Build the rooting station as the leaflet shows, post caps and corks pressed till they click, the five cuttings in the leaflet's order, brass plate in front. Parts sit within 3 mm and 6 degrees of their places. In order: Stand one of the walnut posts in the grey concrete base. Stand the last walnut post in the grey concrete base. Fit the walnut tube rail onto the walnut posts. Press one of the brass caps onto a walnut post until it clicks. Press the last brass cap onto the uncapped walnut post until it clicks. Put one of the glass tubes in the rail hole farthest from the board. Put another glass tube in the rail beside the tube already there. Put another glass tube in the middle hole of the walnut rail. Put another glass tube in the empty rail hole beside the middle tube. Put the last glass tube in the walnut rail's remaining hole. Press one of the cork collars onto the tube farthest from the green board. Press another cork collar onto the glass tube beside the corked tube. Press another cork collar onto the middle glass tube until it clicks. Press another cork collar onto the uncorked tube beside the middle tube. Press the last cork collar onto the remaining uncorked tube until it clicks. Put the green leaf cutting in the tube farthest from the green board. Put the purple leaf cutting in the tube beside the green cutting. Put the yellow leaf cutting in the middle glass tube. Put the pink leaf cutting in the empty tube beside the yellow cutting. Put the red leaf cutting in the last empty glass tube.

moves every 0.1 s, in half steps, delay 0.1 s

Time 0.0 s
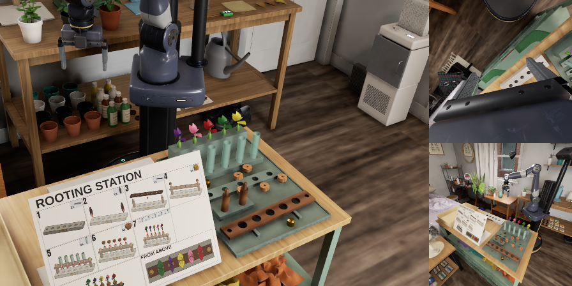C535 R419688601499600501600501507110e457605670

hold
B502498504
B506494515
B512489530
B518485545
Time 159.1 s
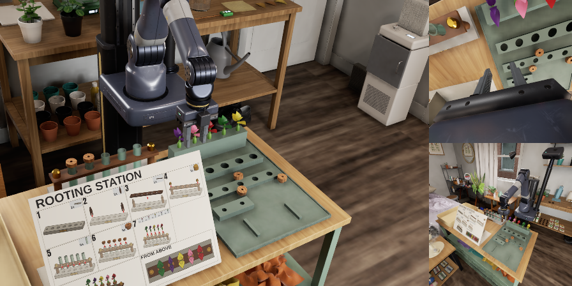C535 R508716551499600501584501554042e478615616

R606530518
R604532519499500496500
R602530519
R604530519
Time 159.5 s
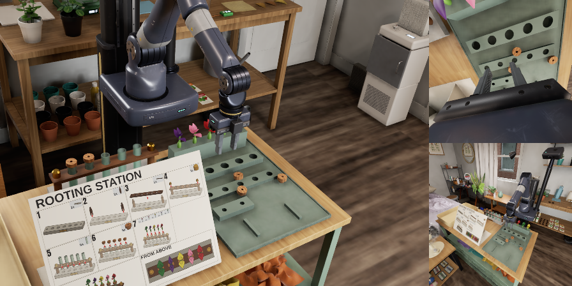C535 R531723555499600500584500554042e490620613

R602532517
R600534517
R600534517
R591534517
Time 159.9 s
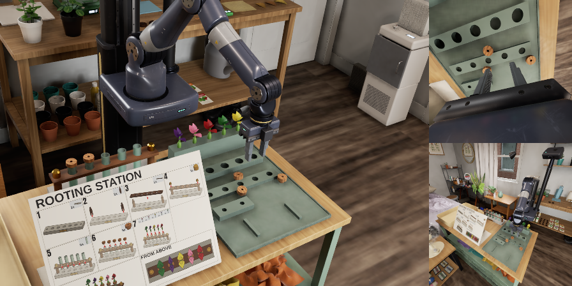C535 R554730559500600500584500554042e503629610

R581534514
R565532513
R546530509
R523528505
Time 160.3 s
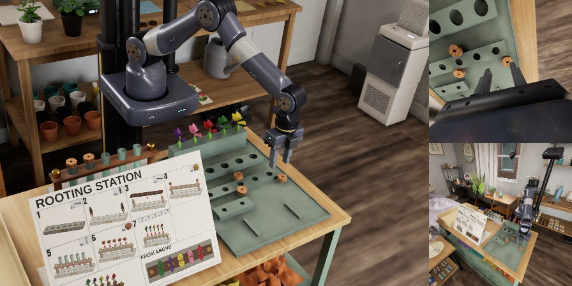C535 R570737561500600500584500554042e515640609

R506524501
R500512500
hold
hold
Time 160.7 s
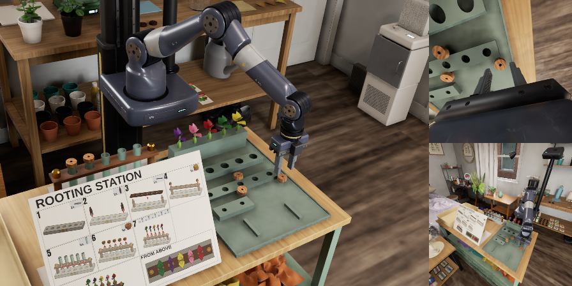C535 R575743562500600500584500554042e518644608

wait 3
R494498501
hold
hold
R498500500498502500500
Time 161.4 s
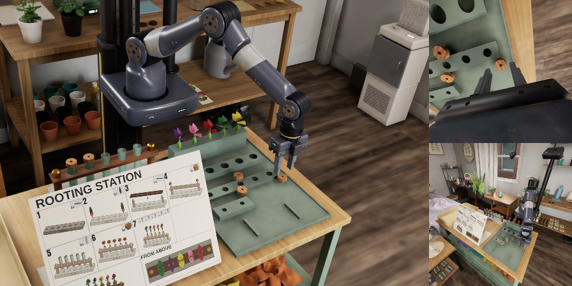C535 R575743562500600500584500554042e518644608

R496508501
R496518501498500500500
R496524501
R498526500
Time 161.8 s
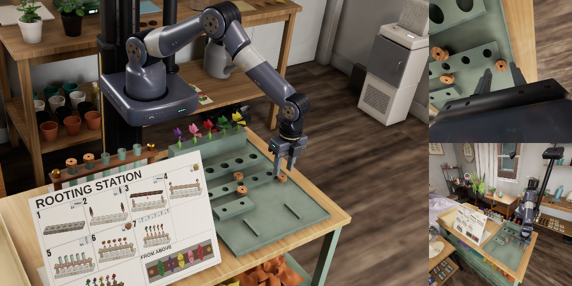C535 R575745562500600499585501553042e518645608

R498522500
R498516500
hold
hold
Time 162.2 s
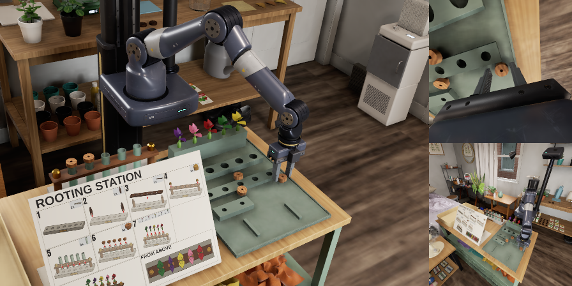C535 R575750562500600499584501554042e520647607

R498498500
hold
R498498500500500500460
R498498500500500500460
R498498502500500500460
